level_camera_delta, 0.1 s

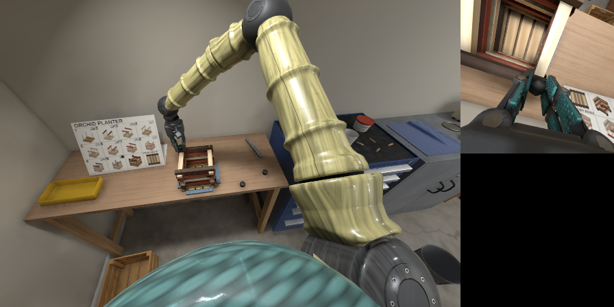R -265 601 636, 0 100 0, -98 0 -19, 26. Base. Head -27 46. Camera 781, 0 72 69, 100 0 0

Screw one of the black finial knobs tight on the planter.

R500501500500556499474 B500500500
